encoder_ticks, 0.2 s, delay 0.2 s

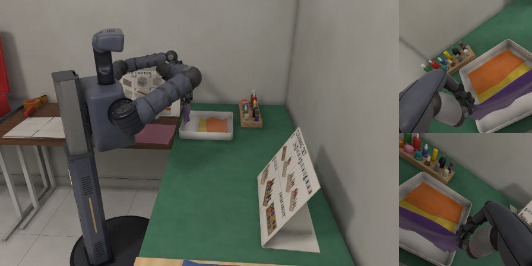R joints 110 -8 -96 89 -104 101 -52, 483 119 206, 8 7 -99, 84 -54 3, 0, tips 16 33 124, 24 47 125, 6 47 125, -10 43 56, -22 42 51. L joints 92 62 -80 91 99 -63 -2, 590 285 206, -4 -11 -99, -84 54 -3, 0, tips 15 -34 123, 23 -46 124, 6 -46 121, -11 -43 56, -22 -42 51. Torso joints 605. Base. Camera -228 -1369 842, 42 79 -45, 88 -47 -1
3297,1958,952,3059,866,3200,1459,0,16,33,124,24,47,125,6,47,125,-10,43,56,-22,42,51,3090,2752,1137,3085,3175,1331,2020,0,15,-34,123,23,-46,124,6,-46,121,-11,-43,56,-22,-42,51,605,0,0,2048

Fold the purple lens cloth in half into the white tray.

3279,1952,935,3068,854,3190,1478,0,18,62,112,19,34,119,4,35,118,-10,43,56,-21,41,52,3069,2763,1132,3101,3159,1353,2018,0,18,-57,114,19,-33,119,5,-42,119,-11,-43,56,-21,-41,51,605,0,0,2048
